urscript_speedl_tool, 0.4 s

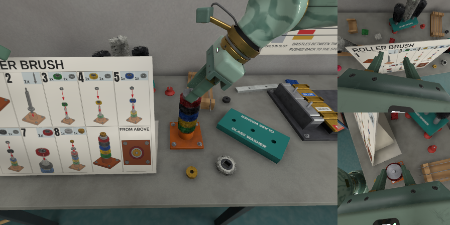R 57 229 297, -53 84 10, 17 -1 99, 40. L -316 113 262, 16 84 51, 96 0 -29, 55. Base. Head 0 46. Camera 417, 0 72 70, 100 0 0

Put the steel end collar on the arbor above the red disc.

speedl(in_tool([0.000, 0.000, 0.001, 0.00, 0.00, 0.00]), a=5) # right
rq_move(108) # right
speedl(in_tool([0.000, 0.000, 0.000, 0.00, 0.00, 0.00]), a=5) # left
rq_move(127) # left
set_base([0.000, 0.000, 0.000])
set_head([0.00, 0.00])
